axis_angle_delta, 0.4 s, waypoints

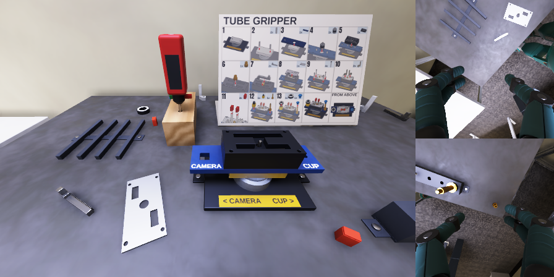R 269 -560 158, 4 -8 -100, 40 -91 9, 71, tips 0 -45 145, 12 43 147, -12 44 147. L 330 327 276, 0 -1 -100, -82 -57 1, 72, tips 0 45 145, 12 -44 147, -12 -43 147. Base. Head 0 38. Camera 195 0 233, 79 0 -61, 0 -100 0

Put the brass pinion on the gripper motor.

right position: -1.1 -5.5 -6.4; rotation: -0.09 0.01 -1.00 9.2; gripper: 7.2; thumb: 0.0 -0.1 0.0; index: 0.0 0.1 0.0; middle: 0.0 0.1 0.0
left position: 0.0 0.0 0.0; gripper: 7.2; thumb: 0.0 0.1 0.0; index: 0.0 0.0 0.0; middle: 0.0 0.0 0.0
base: 0.0 0.0 0.0
